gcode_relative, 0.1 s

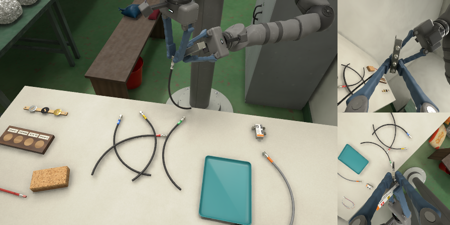R 662 -75 297, 8 -6 -100, -65 -76 0, 10. L 634 -44 287, 74 -63 25, -59 -42 69, 16. Camera 1228 13 753, -61 -13 -78, -16 99 -4

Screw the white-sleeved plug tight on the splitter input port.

T1 G91 G1 X0.5 Y-0.5 Z-0.8 A0.0 B0.0 C0.0 S7.2
T2 G91 G1 X-1.2 Y-1.7 Z0.4 A8.5 B-7.5 C2.4 S0.4
